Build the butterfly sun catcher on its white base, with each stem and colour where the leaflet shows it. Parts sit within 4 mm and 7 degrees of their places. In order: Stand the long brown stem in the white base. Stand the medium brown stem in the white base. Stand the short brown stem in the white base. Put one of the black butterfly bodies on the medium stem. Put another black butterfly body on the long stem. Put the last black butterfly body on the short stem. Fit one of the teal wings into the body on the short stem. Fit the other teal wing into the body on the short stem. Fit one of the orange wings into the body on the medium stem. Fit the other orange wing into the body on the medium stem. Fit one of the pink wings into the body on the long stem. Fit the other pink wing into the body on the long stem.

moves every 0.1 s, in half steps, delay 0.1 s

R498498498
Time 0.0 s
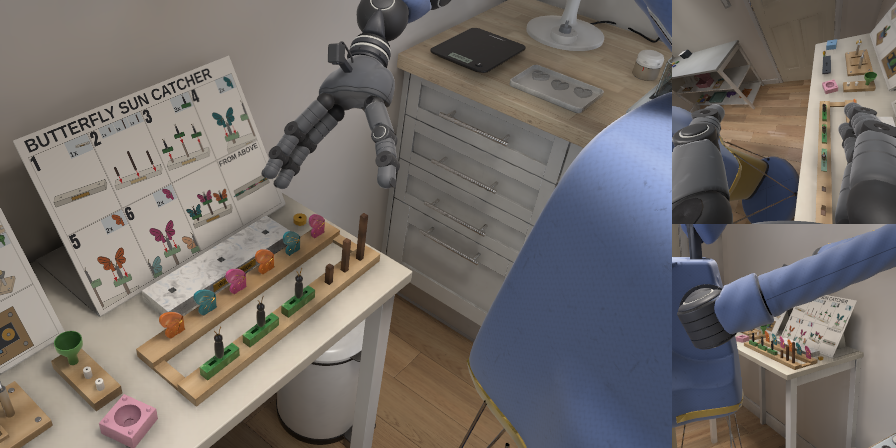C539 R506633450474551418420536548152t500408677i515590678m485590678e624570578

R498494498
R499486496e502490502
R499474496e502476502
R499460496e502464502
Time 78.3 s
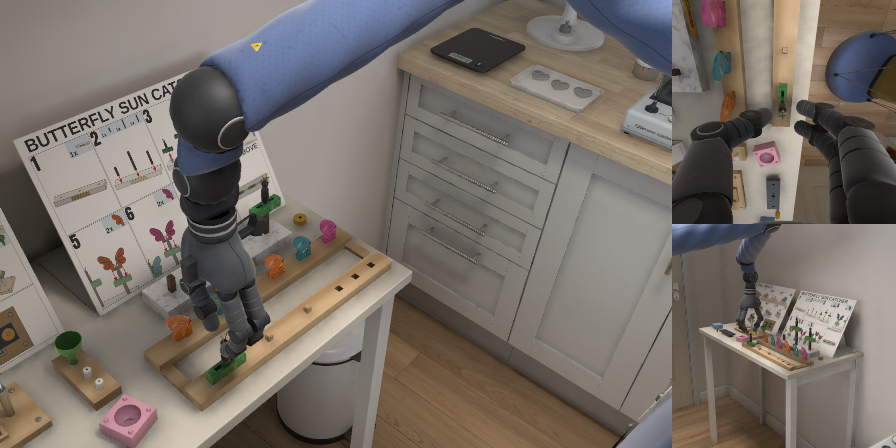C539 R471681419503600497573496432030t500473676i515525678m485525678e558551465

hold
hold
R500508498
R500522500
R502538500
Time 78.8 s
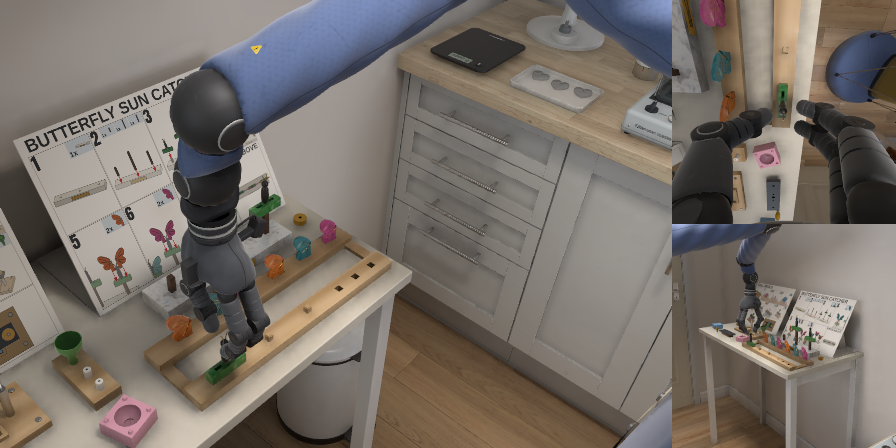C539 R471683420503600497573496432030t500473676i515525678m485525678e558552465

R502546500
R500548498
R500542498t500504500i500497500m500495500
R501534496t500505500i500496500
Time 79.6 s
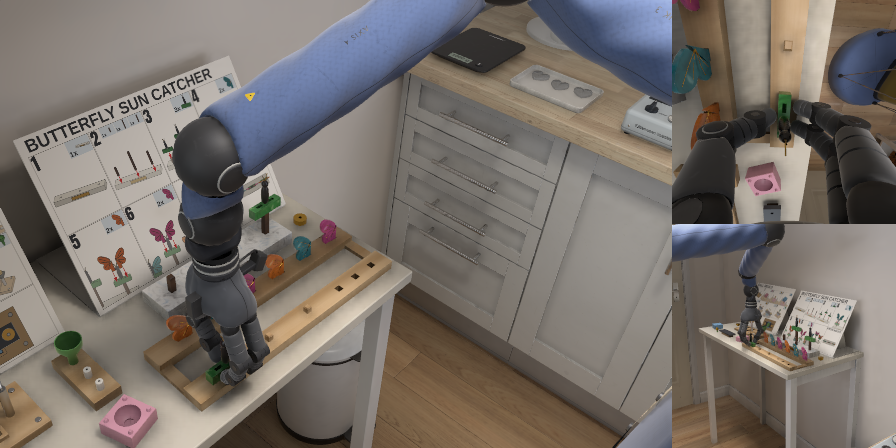C539 R472697420503600497573496432016t500480676i515520678m485518678e556562466

Rt500505500i500496500m500494500
Rt500499500i500496500m500499500
Rt500504498i500498499m500496498
Rt500509496i500495498m500493497
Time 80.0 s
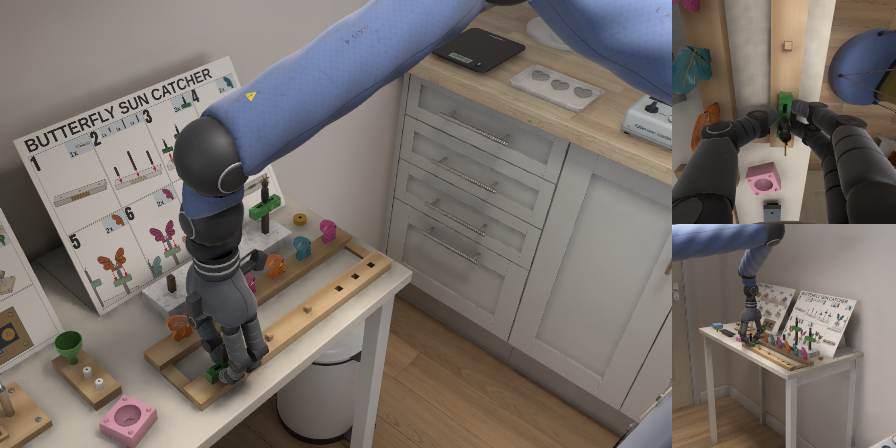C539 R472697420503600497573496432013t500481677i515518678m485516679e556562466

Rt500513495i500493497m500491496
hold
Ri500492497m500491497
R500496498
R500484498
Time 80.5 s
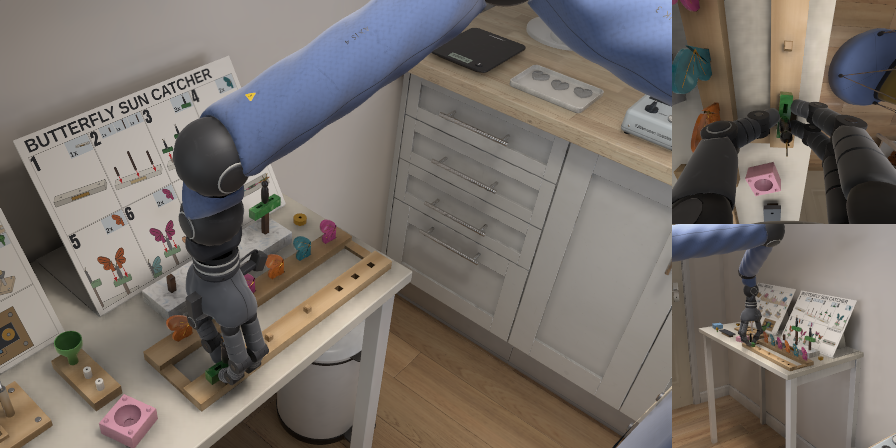C539 R472697420503600497573496432011t500483676i515517678m485516678e556562466

R500470498
R498454502
R490444510e507460495
R474440535500498500500
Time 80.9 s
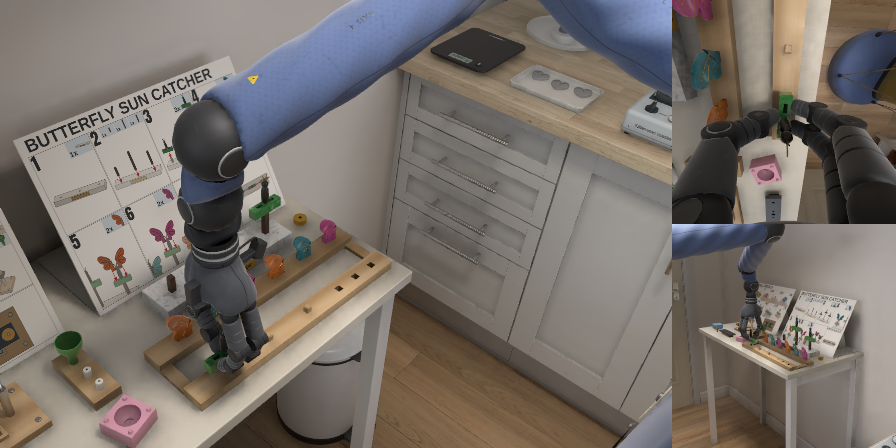C539 R471688421503600497573496432011t500483676i515517678m485516678e557556466

R457444558
R445458578
R439476585
R436490589
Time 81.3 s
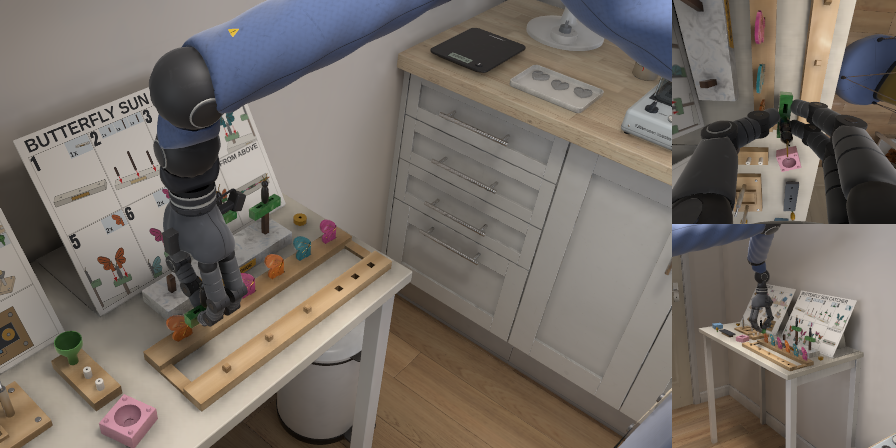C539 R460680437503600497574496433011t500483676i515517678m485516678e556552463

R437496587
R440506581e462522469
R448516573503498503500e460528469
R465522548
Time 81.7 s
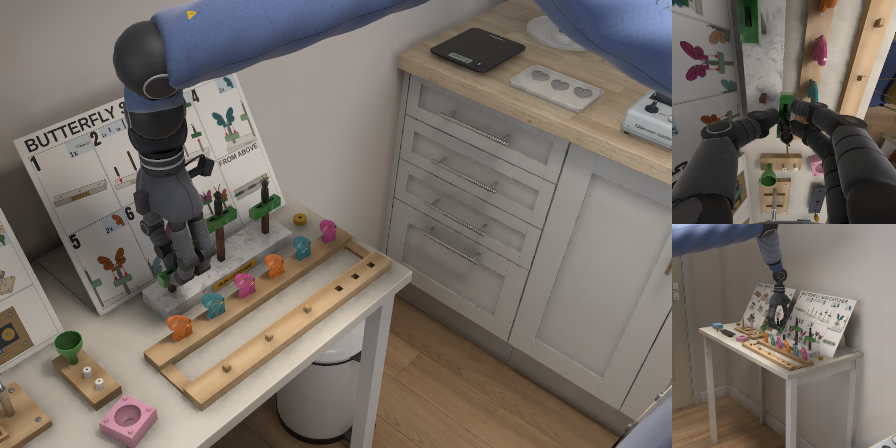C539 R447681455503600496574495433011t500483676i515517678m485516678e548555457

R482524525
R494514507502500500500
hold
hold
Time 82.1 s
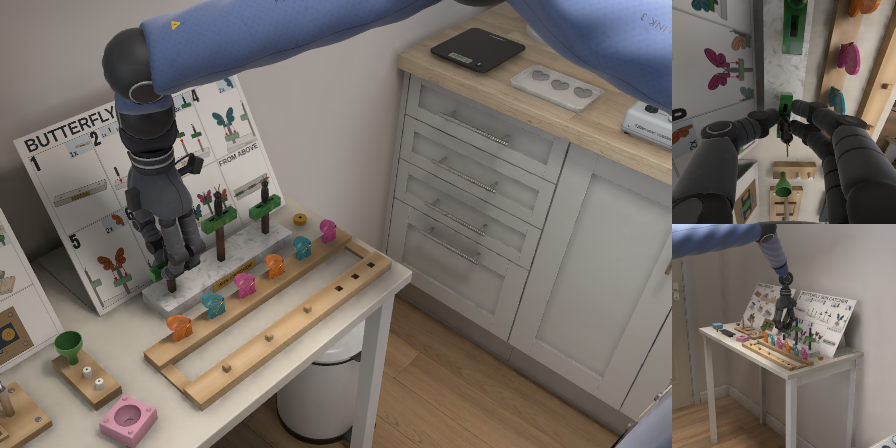C539 R445685459503600497574496433011t500483676i515517678m485516678e546559456

hold
hold
R502500498
hold
hold
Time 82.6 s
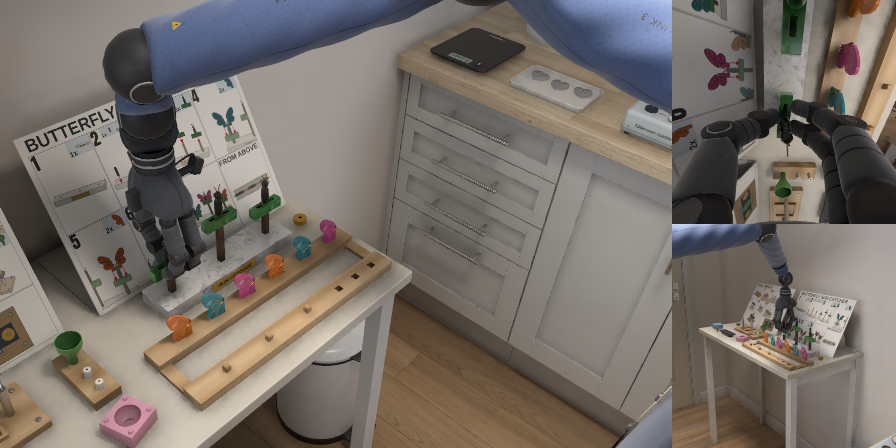C539 R445685459503600498574496433011t500483676i515517678m485516678e546559456

hold
R502500498500498500500
R502504498
R500506498500498502500
R501504496500498502500
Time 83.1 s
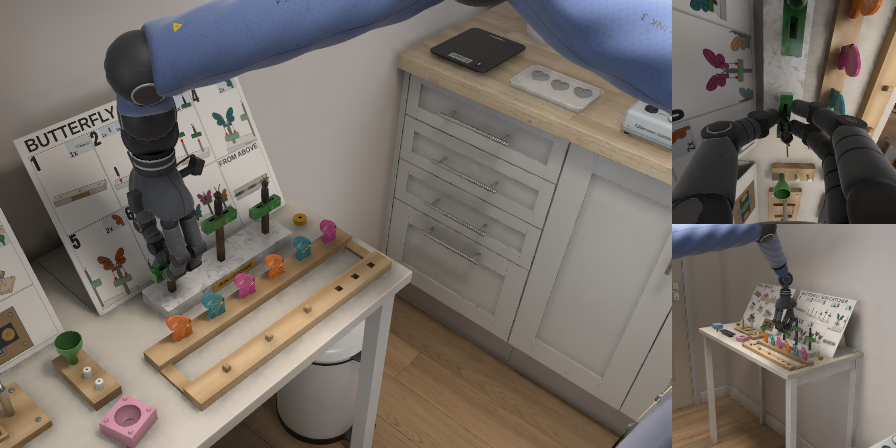C539 R445686459503600497575496434011t500483676i515517678m485516678e546559456

hold
R500500498500498500500
R500498498
hold
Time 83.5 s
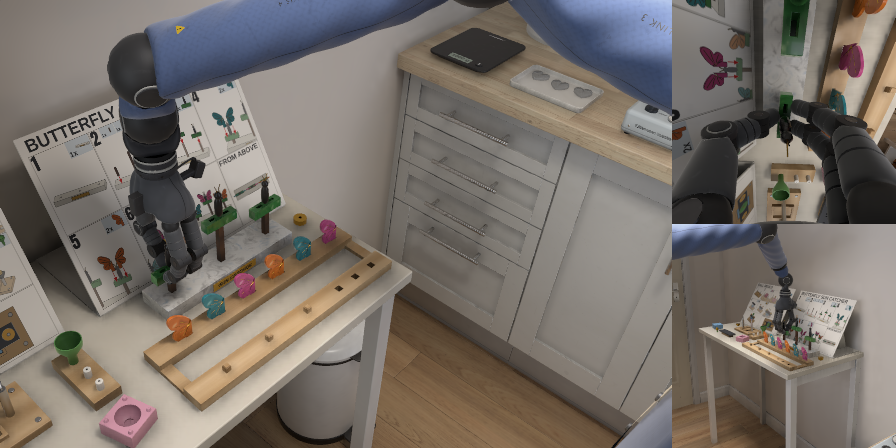C539 R445687459502600497576496435011t500483676i515517678m485516678e547559456

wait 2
R500498498
R500500498
R500504498t500510496m500490496
R500504498
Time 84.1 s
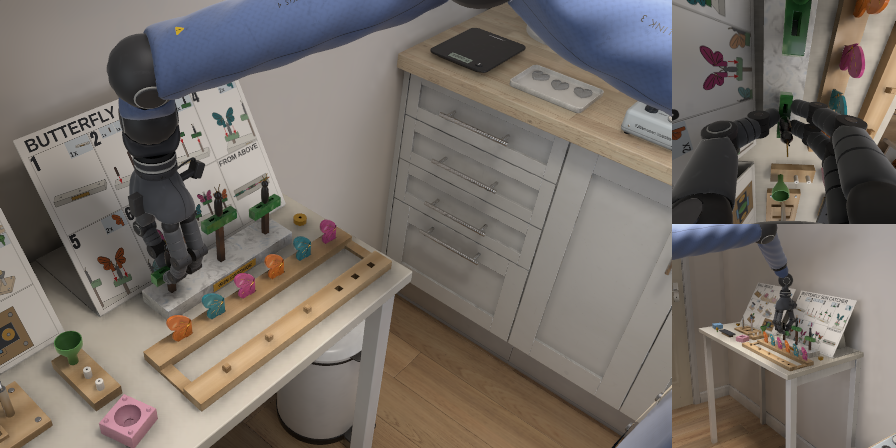C539 R445687459502600497576496435011t500483676i515517678m485516678e546560456

R500504498
R500504498
R500506498498498500500
R500506498
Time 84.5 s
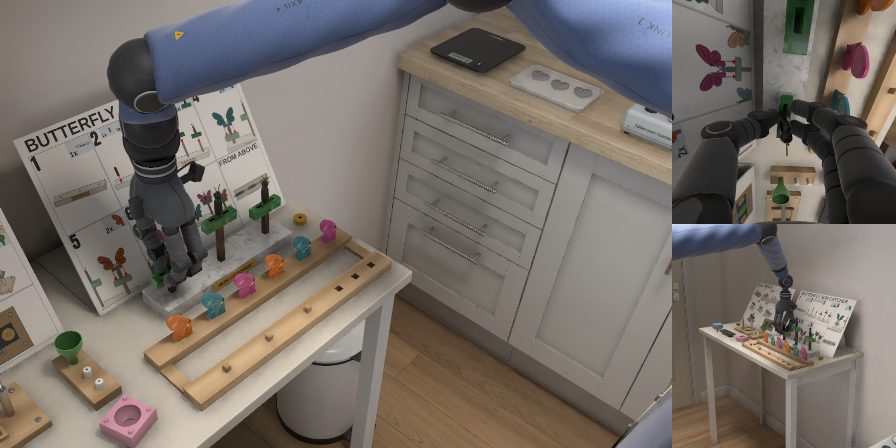C539 R445689459502600496576496436011t500483676i515517678m485516678e546561456

R502506498498498500500
R502506498
R500504498
R500500498
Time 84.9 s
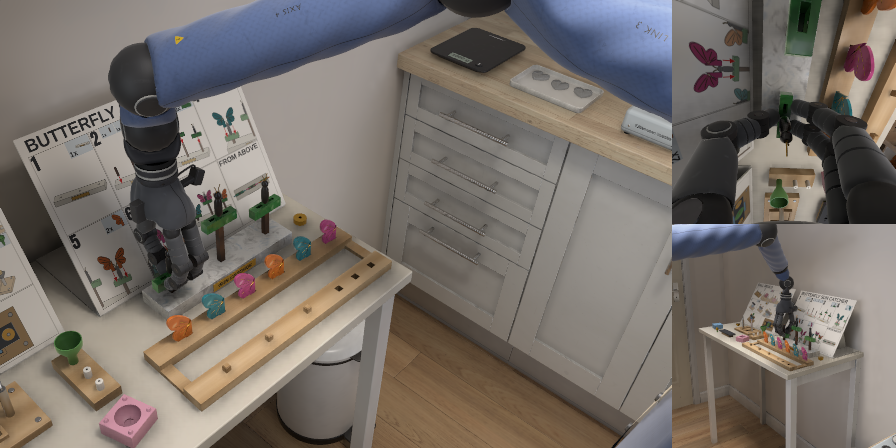C539 R445691459503600496577495436011t500483676i515517678m485516678e546562456

hold
hold
hold
Rt500505498i500496498m500495498
R500496498t500499500i500499500m500499500
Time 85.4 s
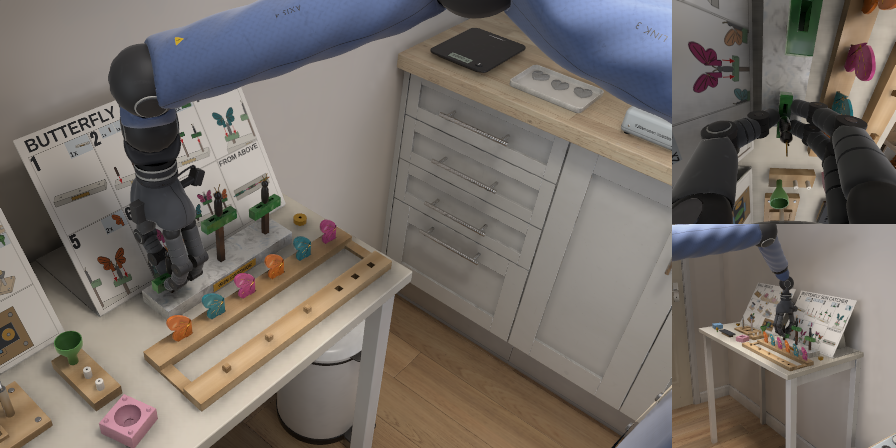C539 R445691459503600496577495436011t500483676i515517678m485516678e546562456

Rt500499500i500502500m500502500
R500494498t500498500i500503500m500503500
R500486498t500497500i500504500m500504500
R500472498t500492500i500507500m500508500
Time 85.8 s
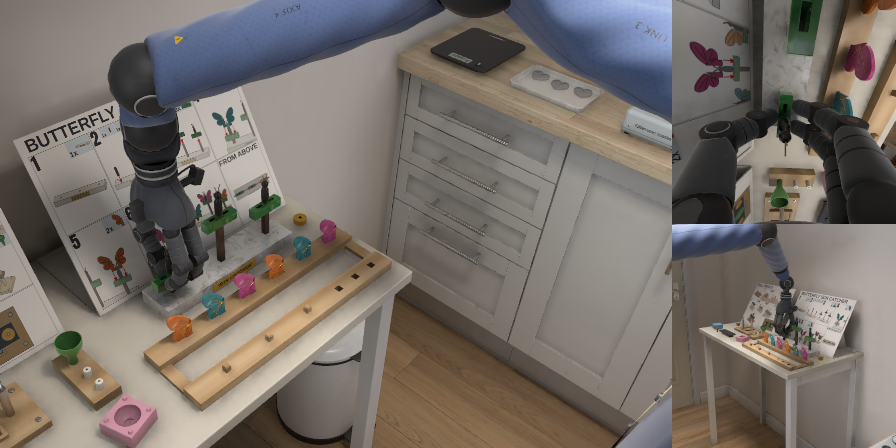C539 R445690459503600496577495436017t500480676i515520678m485519678e546562456

R502446498i500505500
R502422498
R505406497
R506398493500502500500i500501500
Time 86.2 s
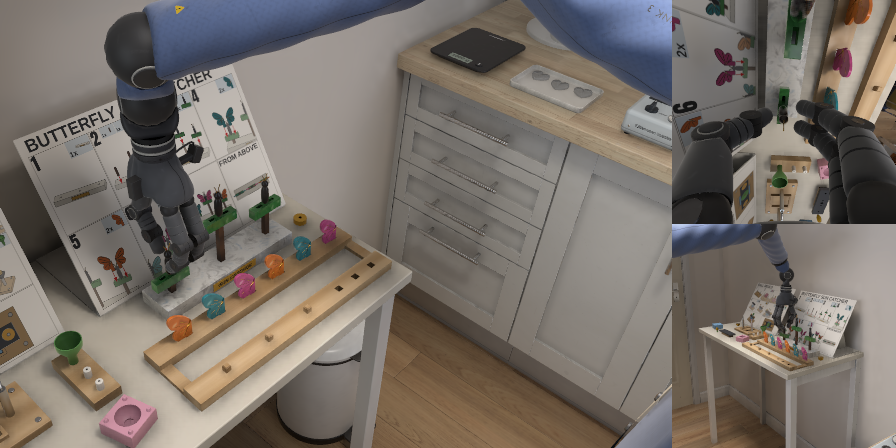C539 R446675459502600496577496436029t500473677i515525678m485525678e549552457

R510398490e511438488
R517400487500502498500
R527408481
R536426475498502498500
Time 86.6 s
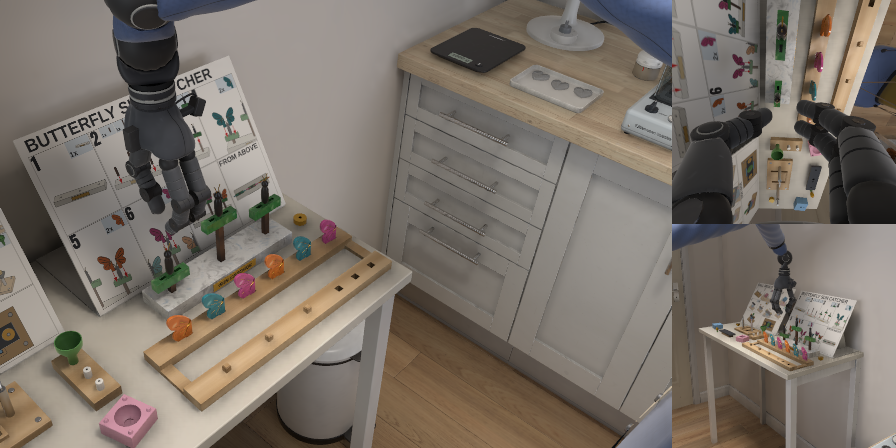C539 R449654456502600497576496435030t500473677i515526678m485526678e554538456

R547456469498504498500
R552488466t500504500i500497500m500495500
R546524467498502498500t500505500i500496500m500494500
R538550473t500505500i500496500
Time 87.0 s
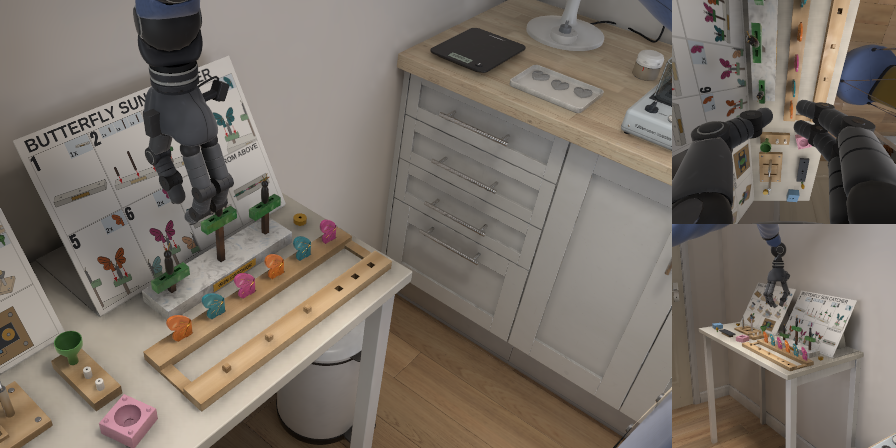C539 R459651450503600496575496434024t500476676i515524678m485522678e562534461

R527566479t500503500i500496500
R517570485500502498500t500503499i500498500m500497499
R511574488t500501500i500498500m500499500e484544507
R506572491t500503499m500497499
